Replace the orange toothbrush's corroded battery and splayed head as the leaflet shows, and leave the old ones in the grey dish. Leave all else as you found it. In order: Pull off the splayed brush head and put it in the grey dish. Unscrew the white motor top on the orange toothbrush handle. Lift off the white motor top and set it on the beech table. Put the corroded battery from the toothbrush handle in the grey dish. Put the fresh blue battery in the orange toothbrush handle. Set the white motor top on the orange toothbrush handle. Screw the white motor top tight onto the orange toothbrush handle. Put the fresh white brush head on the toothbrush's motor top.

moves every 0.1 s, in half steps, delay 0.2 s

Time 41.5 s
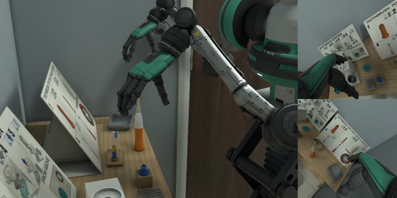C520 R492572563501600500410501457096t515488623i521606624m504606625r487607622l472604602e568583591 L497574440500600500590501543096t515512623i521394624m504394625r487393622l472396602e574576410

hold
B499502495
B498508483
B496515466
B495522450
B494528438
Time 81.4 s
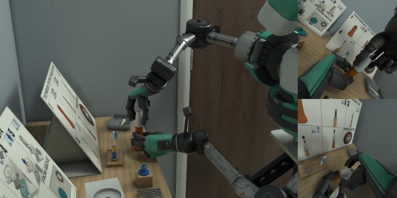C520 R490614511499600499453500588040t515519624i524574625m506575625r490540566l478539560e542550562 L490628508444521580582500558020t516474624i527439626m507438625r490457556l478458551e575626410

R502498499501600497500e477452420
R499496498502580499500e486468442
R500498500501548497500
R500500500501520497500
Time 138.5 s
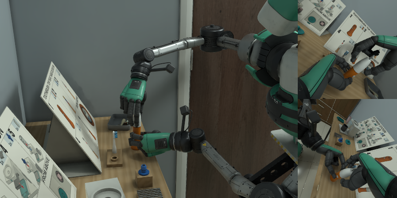C520 R489615512495600501492500400041t515519624i524574626m506575626r490540566l479539560e557559581 L488628510443521580582500558020t512473624i522438625m504438625r490457556l478458551e574626411

R500500500506394498500
R500500500506394498500e437498417
R502500499505406497500e446486421
R500498500505426497500
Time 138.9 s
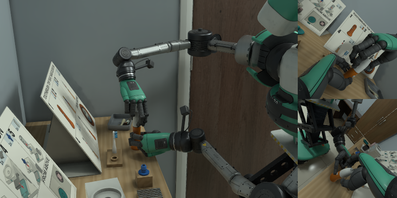C520 R489615512495600499569503428041t515519624i524574626m506575626r490540566l479539560e543560566 L488628510443521580582500558020t512473624i522438625m504438625r490457556l478458551e574625411

R499500503506454498500
R499500503504480499500
hold
Rt500501500i500498500m500498500
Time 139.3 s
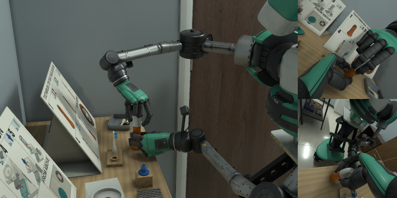C520 R489615512497600500590503457041t515519624i524574626m506575626r490540566l479539560e538558558 L488628509443521580582500558020t512473624i522438625m504438625r490457556l478458551e574625411

Rt500505500i500494500m500495500
Rm500495500
Rt500505500i500494500m500495500
Rt500504500i500494500m500495500
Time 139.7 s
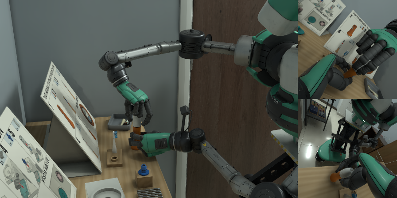C520 R489615512497600501591503458034t515522624i524570626m506571626r490540566l479539560e538558558 L488628509443521580582500558020t512473624i522438625m504438625r490457556l478458551e574625411

Rt500504500i500494500m500495500
Rt499500500i500494500m500494500
Rt500499500i500494500m500494500
Ri500499500m500494500
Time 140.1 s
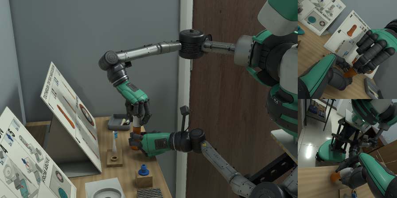C520 R489615512497600501591503458024t515525625i524564626m506565626r490540566l479539560e538558558 L488628509443521580582500558020t512473624i522438625m504438625r490457556l478458551e574625411

Ri499500499m500494499
Rt500509498i499495498m500498498
Rt501515497i499491498m500496498r500500498l500500498
Rt501513497i499493498m500497498r500500497l501500497
